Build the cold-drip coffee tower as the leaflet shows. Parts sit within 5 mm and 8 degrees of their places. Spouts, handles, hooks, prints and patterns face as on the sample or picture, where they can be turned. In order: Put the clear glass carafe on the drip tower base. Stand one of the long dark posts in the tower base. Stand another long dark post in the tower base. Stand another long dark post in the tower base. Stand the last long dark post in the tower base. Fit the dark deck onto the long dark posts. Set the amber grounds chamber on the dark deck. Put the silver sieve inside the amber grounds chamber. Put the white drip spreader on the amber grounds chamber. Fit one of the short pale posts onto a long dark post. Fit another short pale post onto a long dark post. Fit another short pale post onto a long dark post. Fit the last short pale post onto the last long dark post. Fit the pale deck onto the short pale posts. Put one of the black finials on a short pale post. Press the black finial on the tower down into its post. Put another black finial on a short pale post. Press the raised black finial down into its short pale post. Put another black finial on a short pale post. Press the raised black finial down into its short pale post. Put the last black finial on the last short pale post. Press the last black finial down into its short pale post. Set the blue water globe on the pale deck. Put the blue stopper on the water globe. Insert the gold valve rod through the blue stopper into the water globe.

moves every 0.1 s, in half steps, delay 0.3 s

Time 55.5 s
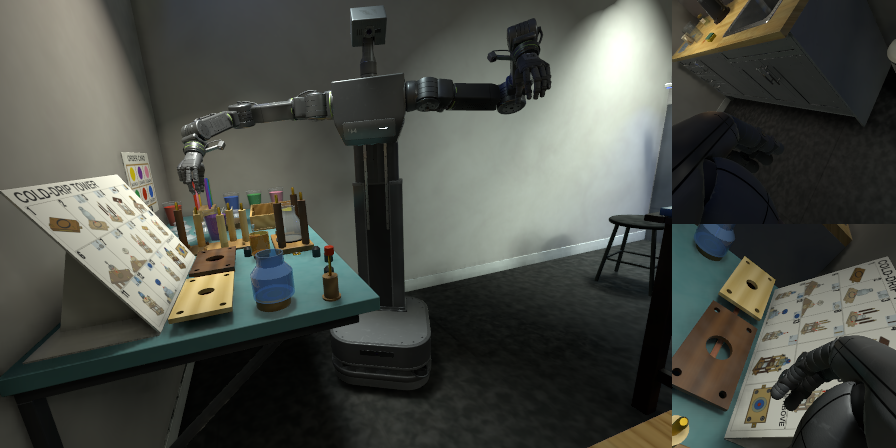C514 R386526486501600500505500400038t512514605i520564605m506565605r492534556l482533550e406463576 L627480465500600500522500597081t513510603i518411604m503410605r489410602l476412586e662469548

R455516514e497500478
hold
hold
hold
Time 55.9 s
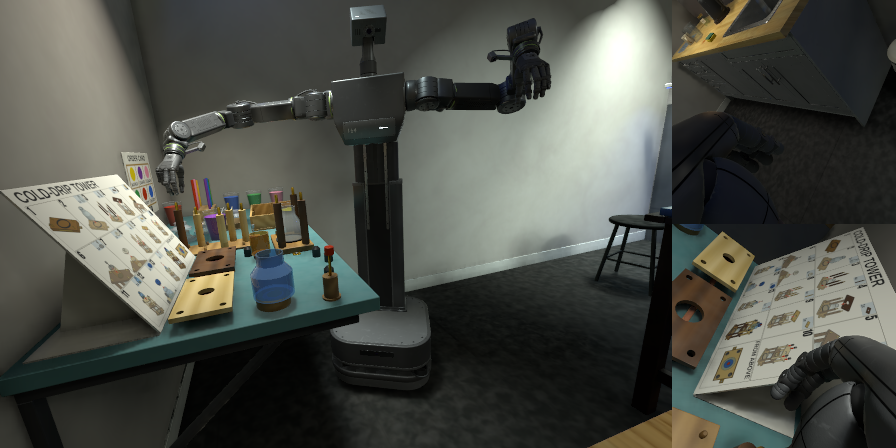C514 R370527490501600500502500400038t512514605i520564605m506565605r492534556l482533550e406463572 L627480465500600500522500597081t513510603i518411604m503410605r489410602l476412586e662469548

hold
hold
R502512501
R504528501
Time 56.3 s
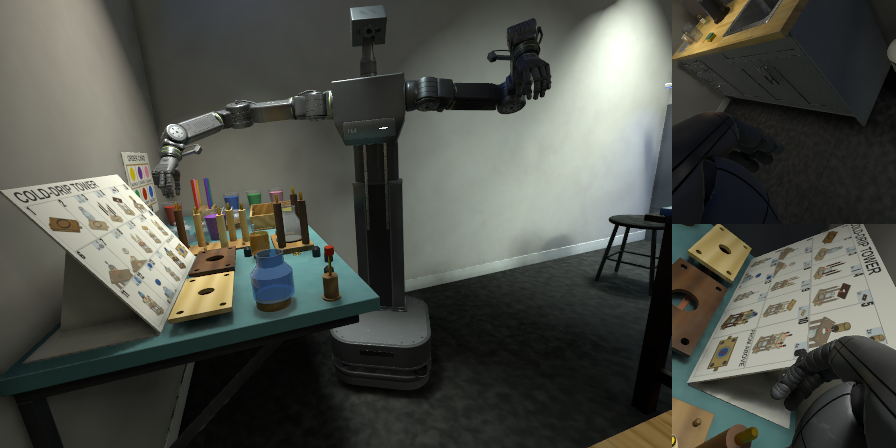C514 R368528490500600500502500400038t512514605i520564605m506565605r492534556l482533550e406463571 L627480465500600500522500597081t513510603i518411604m503410605r489410602l476412586e662469548

R504548501
R502562501
R502572501
R500576503
R500574503500502500500
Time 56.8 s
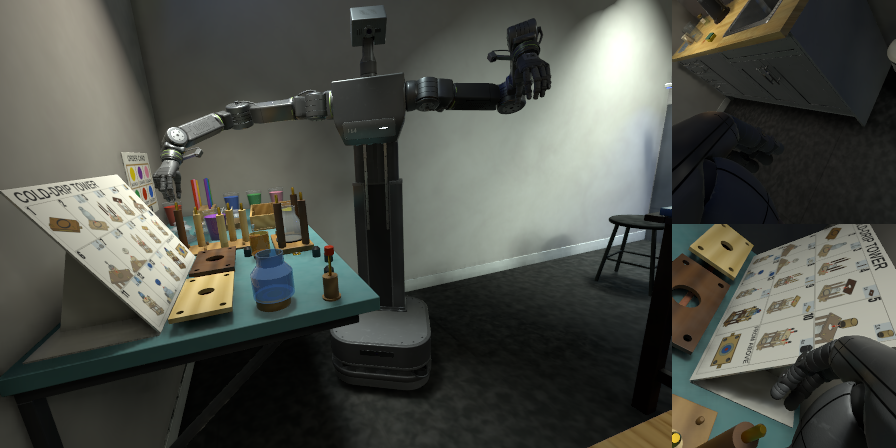C514 R368531490500600500502500400038t512514605i520564605m506565605r492534556l482533550e406464570 L627480465500600500522500597081t513510603i518411604m503410605r489410602l476412586e662469548

R500566503
R500554503
R500542503
R502526501
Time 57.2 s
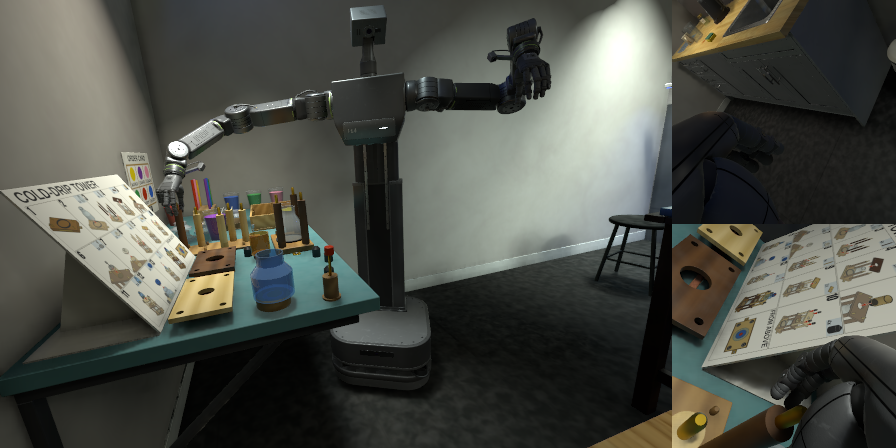C514 R368543490500600500502500400038t512514605i520564605m506565605r492534556l482533550e407468566 L627480465500600500522500597081t513510603i518411604m503410605r489410602l476412586e662469548

hold
hold
hold
hold
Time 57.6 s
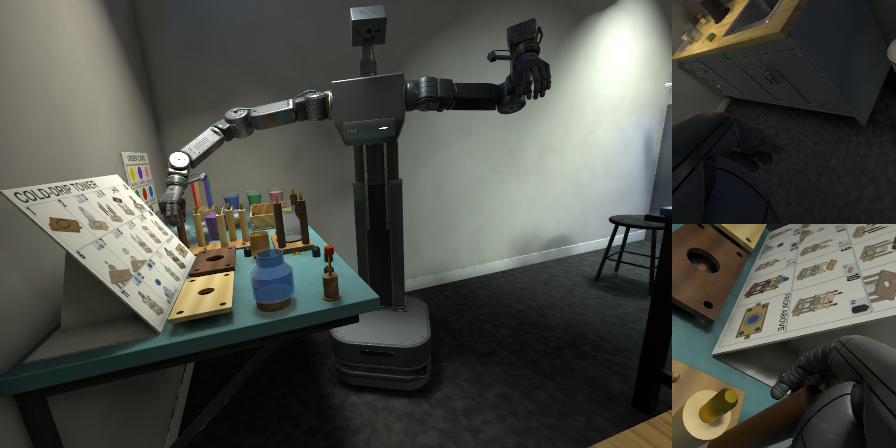C514 R368551490500600500501500400038t512514605i520564605m506565605r492534556l482533550e407471562 L627480465500600500522500597081t513510603i518411604m503410605r489410602l476412586e662469548

Rt500503500i500497500m500497500
Rt500505500i500495500m500495500
Rt500505500i500494500m500495500
Rt500505500i500494500m500495500
Rt500505500i500494500m500495500
Rt500504500i500494500m500495500
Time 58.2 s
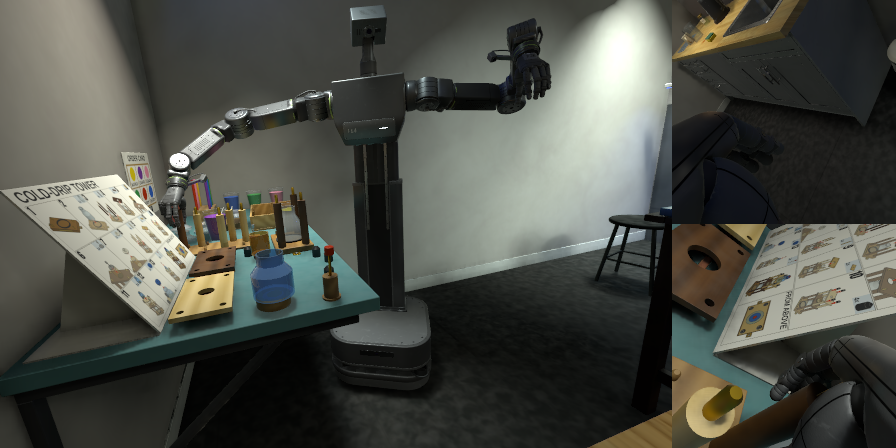C514 R368552490500600500501500400033t513516605i520562605m505562605r492534556l482533550e407472562 L627480465500600500522500597081t513510603i518411604m503410605r489410602l476412586e662469548

Rt500505500i500494500m500494500
Rt500502500i500498500m500494500
Rt500501500i499498500m500499500
Rt501507498i499496498m500498498r500500499l500500499
